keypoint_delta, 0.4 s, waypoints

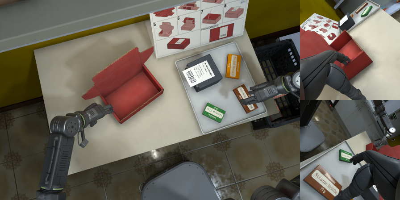R 412 939 213, -9 98 18, -89 0 -46, 81, tips 13 -10 103, 20 89 104, 5 90 105, -9 34 55, -18 32 51. L -194 967 132, 0 100 1, -78 1 -63, 81, tips 13 10 103, 20 -89 104, 5 -89 105, -9 -34 55, -18 -33 50. Base. Camera 1052, 0 98 21, 100 0 0

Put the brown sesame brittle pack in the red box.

R512526501501500500501500501t500500500i500500500m500500500r501500500l500500500 L500502501499500498499501498t500500500i500501500m500501500r500500500l501500500 B500500500
